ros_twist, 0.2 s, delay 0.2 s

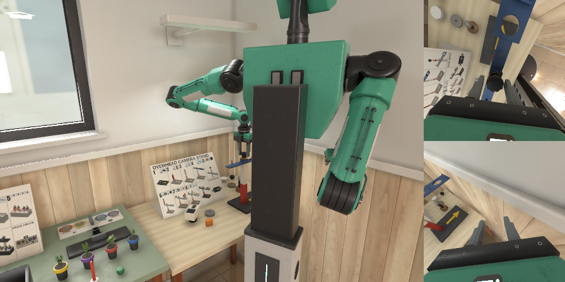R 358 -118 333, 70 30 -64, 39 -92 0, 43. L 321 327 322, -1 -1 -100, -24 -97 1, 46. Base. Camera -906 -241 766, 82 52 -26, 53 -85 -3

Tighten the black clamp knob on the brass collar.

right_twist: {linear: {x: 0.000, y: 0.000, z: 0.000}, angular: {x: 0.00, y: 0.00, z: 0.00}}
right_gripper: {position: 0.043}
left_twist: {linear: {x: 0.000, y: -0.002, z: 0.000}, angular: {x: 0.03, y: 0.02, z: 1.99}}
left_gripper: {position: 0.046}
cmd_vel: {linear: {x: 0.000, y: 0.000}, angular: {z: 0.00}}
